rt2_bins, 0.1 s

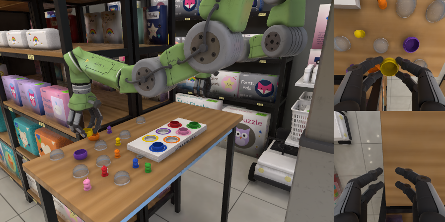R 482 -415 81, 0 0 -100, 0 100 0, 27, tips 18 -22 147, 18 21 147, -18 22 147, -18 -22 147. L 592 244 70, 6 0 -100, 0 100 0, 26, tips 18 21 146, 18 -21 146, -18 -21 146, -18 22 146. Base. Camera -105 649 403, 59 -74 -33, -79 -62 -2

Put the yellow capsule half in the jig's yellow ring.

0 128 128 128 128 128 128 200 128 128 128 128 128 128 128 128 128 128 128 128 114 115 128 128 129 128 232 128 128 128 128 128 128 128 128 128 128 128 128 128 128 128
